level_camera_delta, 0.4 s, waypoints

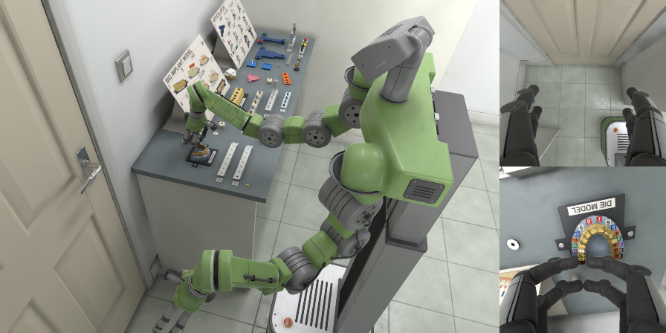R -191 1037 1154, -12 99 5, -40 0 -92, 8, tips 18 -13 131, 18 11 131, -18 8 130, -18 -8 130. L -153 905 403, -44 89 12, 26 0 97, 126, tips 18 74 147, 18 -74 147, -18 -74 147, -18 74 147. Base. Camera 1085, 2 71 70, 100 -3 0

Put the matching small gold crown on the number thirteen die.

R500500500500500500506t500500500i500502500m500505501r500495501 L500500500 B500500500
